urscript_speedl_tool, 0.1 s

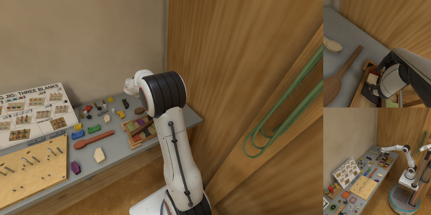R -49 623 667, 0 100 0, 90 0 44, 28, tips 21 32 177, 22 101 178, 9 62 105, -14 57 93, -31 55 84. Base. Camera 672, 0 66 75, 100 0 0

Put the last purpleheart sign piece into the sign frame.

speedl(in_tool([-0.037, -0.109, -0.091, 0.00, 0.02, 0.26]), a=5)
rq_move(197)
set_thumb([-0.002, -0.027, 0.000])
set_index([0.001, 0.034, 0.000])
set_middle([0.000, 0.000, 0.000])
set_ring([0.000, 0.000, 0.000])
set_little([0.000, 0.000, 0.000])
set_base([0.000, 0.000, 0.00])
